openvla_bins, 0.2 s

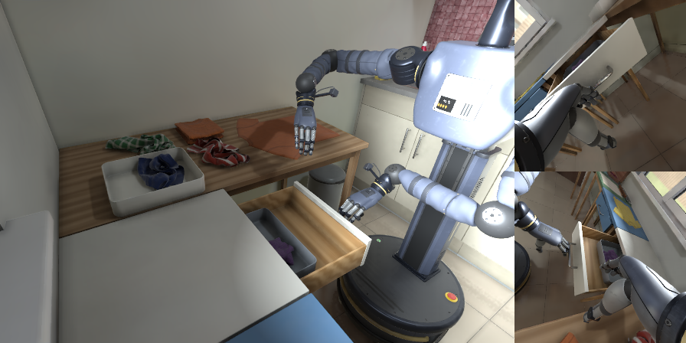R 182 -97 1014, -2 85 52, -4 52 -85, 95, tips 15 -8 124, 21 102 126, 4 102 126, -13 102 121, -28 101 104. L 334 169 1012, -25 87 42, 89 2 46, 82, tips 15 3 124, 21 -97 125, 4 -91 126, -13 -95 122, -27 -94 107. Base. Camera 677, 2 -85 -52

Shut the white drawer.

128 128 128 128 128 128 251 128 128 128 128 128 128 128 128 128 128 128 128 128 128 128 105 135 118 128 128 128 225 128 128 128 128 128 128 129 127 127 128 128 128 128 128 128 128 128 128
